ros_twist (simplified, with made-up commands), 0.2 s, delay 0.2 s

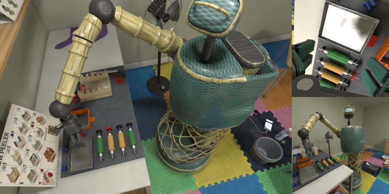R 735 135 155, -9 21 -97, 6 -97 -22, 112. Base. Camera 434 568 1012, -9 -58 -81, -98 20 -4

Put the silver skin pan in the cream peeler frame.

twist: {linear: {x: 0.064, y: -0.105, z: -0.005}, angular: {x: -0.32, y: -0.12, z: -0.12}}
gripper: {position: 0.112}
cmd_vel: {linear: {x: 0.000, y: 0.000}, angular: {z: 0.00}}
